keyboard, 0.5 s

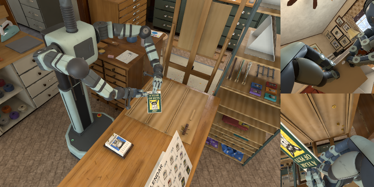R 78 787 786, 100 1 9, -8 70 71, 0, tips 13 34 104, 20 43 106, 4 44 104, -8 32 49. L 120 780 798, -17 62 -76, -8 76 64, 0, tips 14 -30 105, 20 -43 106, 7 -42 106, -9 -37 46. Base. Camera 1048, 3 71 71, 100 -4 0

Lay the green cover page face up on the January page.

R> a16 f16 s23 k1 q2 l1 L> d1 r7 w11 i1 q2 z23 thumb -1 11 0 index 0 -16 -2 middle 0 -13 -1 ring 0 2 5
